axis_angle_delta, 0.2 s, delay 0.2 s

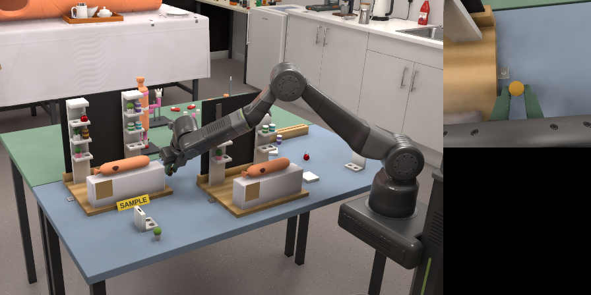R 619 511 806, 51 -1 -86, -1 -100 0, 20. Base. Camera -827 1280 1607, 76 -52 -40, -55 -83 3

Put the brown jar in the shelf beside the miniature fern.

position: -6.7 -0.4 4.9; rotation: -0.76 0.49 0.42 2.8; gripper: 1.6
base: 0.0 0.0 0.0
